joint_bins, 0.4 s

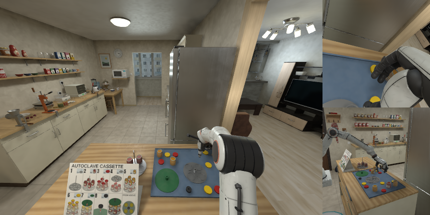R joints 13 29 94 -35 27 35, 740 -181 137, 0 1 -100, 85 -53 -1, 60, tips 21 26 177, 33 107 178, 9 107 178, -14 57 94, -30 56 85. Torso joints 574. Base. Camera 35 156 819, 93 0 -37, 0 -100 0

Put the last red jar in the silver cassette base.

150 147 101 108 148 153 112 128 128 128 128 128 128 128 128 128 128 128 128 128 128 128 128 128 128 128
